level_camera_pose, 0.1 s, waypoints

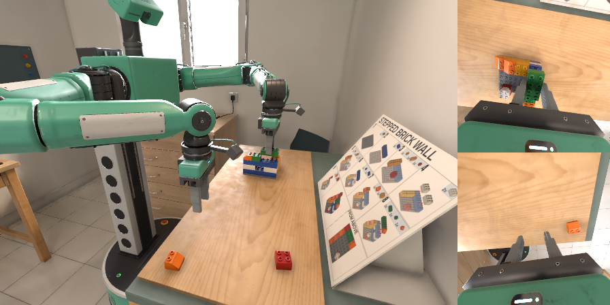R -71 308 451, 0 100 0, -23 1 -97, 44. L 147 286 737, 0 100 0, -34 0 -94, 31. Base. Camera 406, 0 37 93, 100 1 0
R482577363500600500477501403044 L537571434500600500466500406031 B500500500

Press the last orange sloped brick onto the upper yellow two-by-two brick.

R475581346500600500477500403044 L537572434500600500466500406000
